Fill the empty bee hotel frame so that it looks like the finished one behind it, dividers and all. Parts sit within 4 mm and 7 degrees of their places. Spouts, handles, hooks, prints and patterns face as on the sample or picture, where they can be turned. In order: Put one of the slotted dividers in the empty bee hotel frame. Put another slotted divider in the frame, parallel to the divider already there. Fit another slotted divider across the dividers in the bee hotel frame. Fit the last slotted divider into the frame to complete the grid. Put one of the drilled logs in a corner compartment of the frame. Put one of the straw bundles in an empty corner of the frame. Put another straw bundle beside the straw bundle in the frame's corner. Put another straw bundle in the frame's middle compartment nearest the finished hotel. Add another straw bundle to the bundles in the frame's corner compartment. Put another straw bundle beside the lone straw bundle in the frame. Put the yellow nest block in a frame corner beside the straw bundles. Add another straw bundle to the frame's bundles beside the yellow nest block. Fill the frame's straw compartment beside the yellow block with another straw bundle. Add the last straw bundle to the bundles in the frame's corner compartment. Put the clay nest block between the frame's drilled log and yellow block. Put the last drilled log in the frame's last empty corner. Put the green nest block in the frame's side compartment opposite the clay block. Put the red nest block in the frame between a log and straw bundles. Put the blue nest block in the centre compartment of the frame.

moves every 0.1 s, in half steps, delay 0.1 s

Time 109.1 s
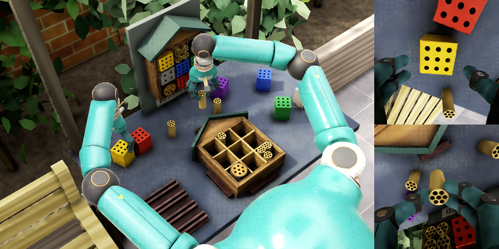C550 R501767506496599514401498487017t500483645i512517646m488518646e576724491 L430783467499600501587501451072t500545645i512456647m488457647e437730393

R529500460500568500500e514486498
R529500462500568500500
R527500462500568500500
R527500462498568500500
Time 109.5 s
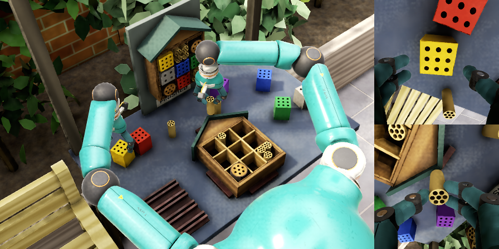C550 R507766497503599514408498538017t500483645i512517646m488518646e579722491 L430783467499600501587501451072t500545645i512456647m488457647e437731393

R529500462500568500500
R531502460500568500500
R529504460500568500500e516488499
R528506464500568500500
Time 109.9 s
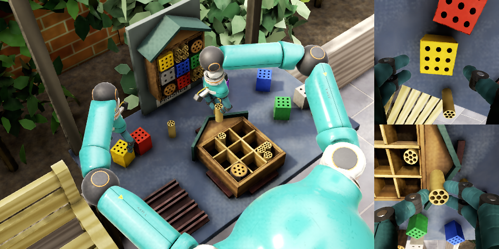C550 R514767488510599510438498579017t500483645i512517646m488518646e582721491 L430783467499600501587501451072t500545645i512456647m488457647e437731393

R526506468500560500500
R521510471500550500500
R513506482500534500500
R507502493498516500500
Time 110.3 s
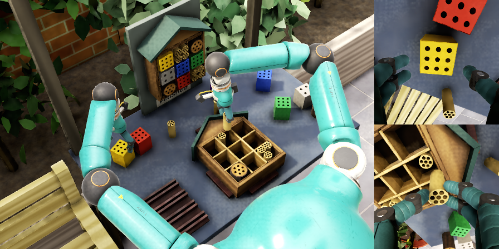C550 R520768481513599505479498598017t500483645i512517646m488518646e586719491 L430783467499600501587501451072t500545645i512456647m488457647e437730393

R503500496498506500500
hold
hold
hold
